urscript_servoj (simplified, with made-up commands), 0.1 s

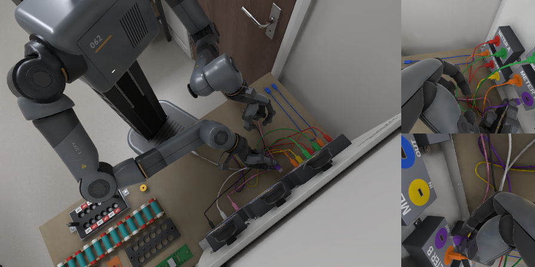R joints 38 34 -66 100 2 -55 -117, 640 -4 148, 93 36 -4, -1 -7 -100, 2, tips 16 37 123, 24 56 125, 6 55 124, -14 43 56. L joints 21 14 -39 119 -5 -106 132, 543 50 221, 45 -51 -73, -33 -86 39, 13, tips 17 -26 108, 26 -66 109, 6 -44 75, -13 -40 66. Torso joints 739. Base. Camera 587 -229 911, -25 23 -94, 82 56 -8
right: servoj([0.6581, 0.5993, -1.1604, 1.7401, 0.0289, -0.9537, -2.0426])
right: rq_move(250)
right: set_thumb([0.016, 0.037, 0.123])
right: set_index([0.024, 0.056, 0.125])
right: set_middle([0.006, 0.055, 0.124])
right: set_ring([-0.014, 0.043, 0.056])
left: servoj([0.3627, 0.2386, -0.6848, 2.0832, -0.0919, -1.8420, 2.3001])
left: rq_move(222)
left: set_thumb([0.017, -0.026, 0.108])
left: set_index([0.026, -0.066, 0.109])
left: set_middle([0.006, -0.044, 0.075])
left: set_ring([-0.013, -0.040, 0.066])
set_torso([0.739])
set_base([0.000, 0.000, 0.0000])

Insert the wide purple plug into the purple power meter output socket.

right: servoj([0.6762, 0.6011, -1.1587, 1.7348, 0.0712, -0.9625, -2.0612])
right: rq_move(255)
right: set_thumb([0.022, 0.074, 0.103])
right: set_index([0.022, 0.036, 0.115])
right: set_middle([0.006, 0.036, 0.113])
right: set_ring([-0.013, 0.043, 0.056])
left: servoj([0.3640, 0.2392, -0.6861, 2.0829, -0.0915, -1.8420, 2.3020])
left: rq_move(221)
left: set_index([0.026, -0.067, 0.109])
left: set_ring([-0.013, -0.040, 0.067])
